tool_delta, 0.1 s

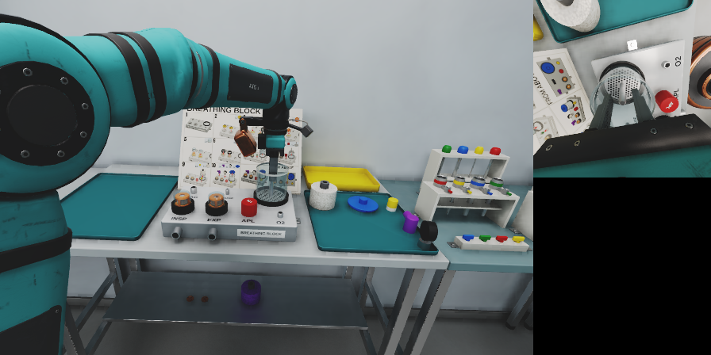R 31 308 705, 0 100 0, 1 0 -100, 34. Camera 436, 2 41 91, 100 -4 0

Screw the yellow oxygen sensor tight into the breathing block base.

R500500476500500500500
